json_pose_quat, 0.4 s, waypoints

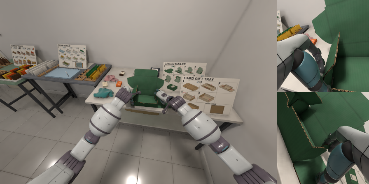R 805 -149 820, 50 -6 -86, 72 57 38, 84, tips 17 11 153, 32 119 154, 3 113 154. L 779 119 857, 29 -15 -94, -88 -42 -21, 84, tips 19 13 152, 29 -41 121, 5 -141 153. Base. Head 4 42. Camera 203 6 1433, 74 5 -67, 7 -100 0
{"right": {"position": [0.805, -0.149, 0.820], "rotation": [0.246, 0.453, 0.852, 0.094], "gripper": 0.084, "thumb": [0.017, 0.011, 0.153], "index": [0.032, 0.119, 0.154], "middle": [0.003, 0.113, 0.154]}, "left": {"position": [0.779, 0.119, 0.857], "rotation": [0.017, -0.826, 0.538, -0.167], "gripper": 0.084, "thumb": [0.019, 0.013, 0.152], "index": [0.029, -0.041, 0.121], "middle": [0.005, -0.141, 0.153]}, "base": [0.000, 0.000, 0.000], "head": [0.069, 0.732]}

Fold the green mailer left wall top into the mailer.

{"right": {"position": [0.806, -0.150, 0.804], "rotation": [0.241, 0.450, 0.855, 0.091], "gripper": 0.092, "thumb": [0.021, 0.003, 0.153], "index": [0.030, 0.115, 0.155], "middle": [0.006, 0.114, 0.155]}, "left": {"position": [0.781, 0.119, 0.855], "rotation": [0.018, -0.826, 0.538, -0.166], "gripper": 0.064, "thumb": [0.023, -0.007, 0.153], "index": [0.027, -0.040, 0.122], "middle": [0.005, -0.140, 0.153]}}
